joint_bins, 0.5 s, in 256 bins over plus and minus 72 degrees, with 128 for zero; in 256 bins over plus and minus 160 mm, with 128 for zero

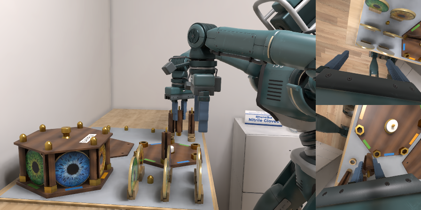R joints 116 39 -115 110 -73 77 -58, 421 -151 126, -1 0 -100, 84 55 -1, 27. L joints 121 65 -104 115 -72 98 -130, 385 288 206, 0 0 -100, 0 -100 0, 110. Torso joints 361. Base. Camera 467 1045 373, 3 -99 -17, -100 -4 1

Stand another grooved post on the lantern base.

117 91 136 80 135 133 125 1 128 128 128 128 128 128 128 255 128 128 128 128
